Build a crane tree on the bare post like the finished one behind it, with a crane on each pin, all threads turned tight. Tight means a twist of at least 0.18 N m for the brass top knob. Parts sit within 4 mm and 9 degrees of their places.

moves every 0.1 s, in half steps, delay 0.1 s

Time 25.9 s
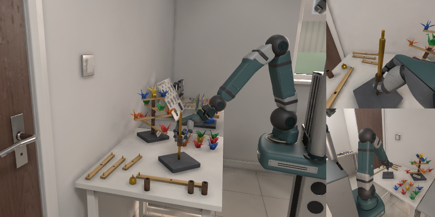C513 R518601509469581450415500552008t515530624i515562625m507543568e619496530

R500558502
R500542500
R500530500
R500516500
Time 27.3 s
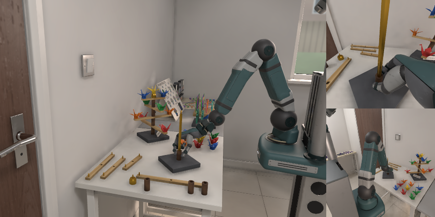C513 R518616509469581450415500552011t515528624i515565625m507544568e606500528

Ri500502500
Rt501499500m500500502
Rm500500502
Rt500499500m500500502
R503494505500500500500m500500502
R508482512500502500500m499500502
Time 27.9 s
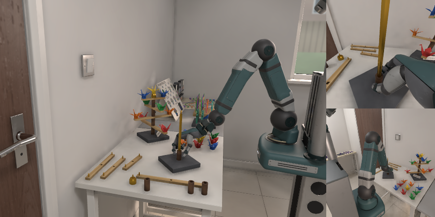C513 R518616510469581450415500552015t515526624i515568625m507543571e606500528

R510464519502502500500m499500502
R513446524504502501500m500500502
R510422521510496502500
R505398513519486504500
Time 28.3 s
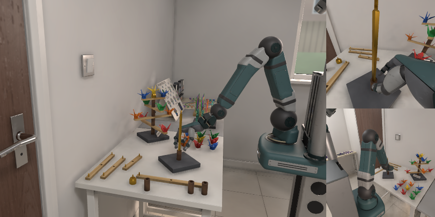C513 R520607514468582452415498553015t515525624i515568625m506543574e614497530

R499382504529476507500
R494376499537470508500
R492376492541464509500
R491382484545460510500
